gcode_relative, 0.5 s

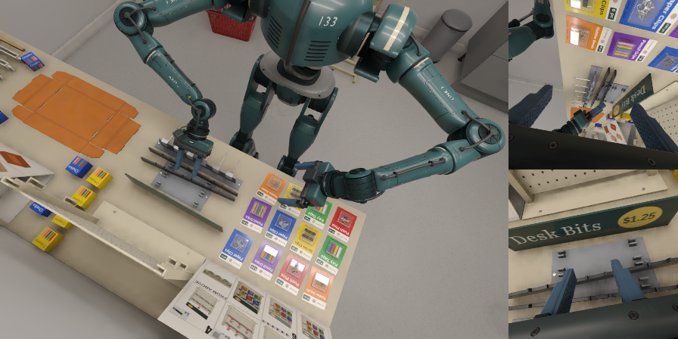R 507 -154 78, 70 4 -71, 6 -100 0, 50. L 428 166 189, 1 -63 -77, 100 1 1, 110. Base. Camera 739 137 878, -39 -11 -91, -46 88 9

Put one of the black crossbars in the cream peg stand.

T1 G91 G1 X7.9 Y0.8 Z-29.2 A0.5 B-0.1 C0.5 S50.1
